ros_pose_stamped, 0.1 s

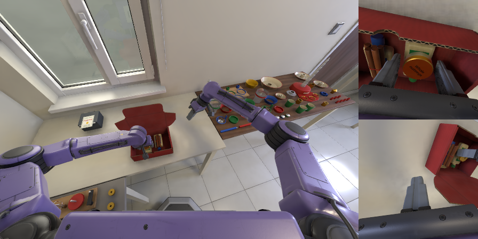R 580 -61 169, -9 46 -88, -62 67 41, 0. L 456 205 41, 22 5 -97, -22 98 0, 66. Base. Head 0 52. Camera 126 0 722, 62 0 -78, 0 -100 0
right_pose: {position: {x: 0.5800, y: -0.0609, z: 0.1691}, orientation: {x: -0.330, y: 0.913, z: 0.237, w: 0.037}}
right_gripper: {position: 0.0000}
left_pose: {position: {x: 0.4559, y: 0.2050, z: 0.0414}, orientation: {x: -0.109, y: 0.987, z: 0.012, w: 0.114}}
left_gripper: {position: 0.0656}
base: {forward: 0.0000, left: 0.0000, turn_left: 0.000}
head: {pan: -0.001, tilt: 0.900}

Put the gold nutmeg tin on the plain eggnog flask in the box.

right_pose: {position: {x: 0.5800, y: -0.0610, z: 0.1692}, orientation: {x: -0.330, y: 0.913, z: 0.237, w: 0.037}}
left_pose: {position: {x: 0.4560, y: 0.2054, z: 0.0432}, orientation: {x: -0.109, y: 0.988, z: 0.012, w: 0.112}}
base: {forward: 0.0003, left: 0.0000, turn_left: 0.000}
head: {pan: 0.000, tilt: 0.900}
